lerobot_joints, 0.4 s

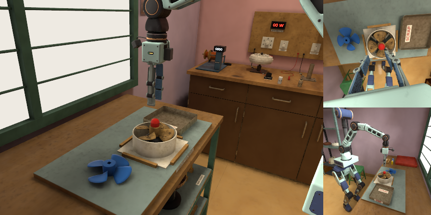R joints -5 35 6 78 -3 68 171, 591 92 233, -1 1 -100, 35 -93 -1, 56. Torso joints 347. Base. Camera 92 664 510, 58 -71 -39, -76 -64 4
{"j1.pos": -5.4, "j2.pos": 35.0, "j3.pos": 5.8, "j4.pos": 77.9, "j5.pos": -3.2, "j6.pos": 67.6, "j7.pos": 170.6, "grip.pos": 40, "t1.pos": 347.2, "forward.pos": 0.0, "left.pos": 0.0, "turn_left.pos": 0.0}

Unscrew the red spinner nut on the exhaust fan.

{"j1.pos": -23.7, "j2.pos": 41.5, "j3.pos": -26.4, "j4.pos": 76.5, "j5.pos": 18.7, "j6.pos": 66.2, "j7.pos": 172.7, "grip.pos": 40, "t1.pos": 347.6, "forward.pos": -0.2, "left.pos": 0.1, "turn_left.pos": 0.0}
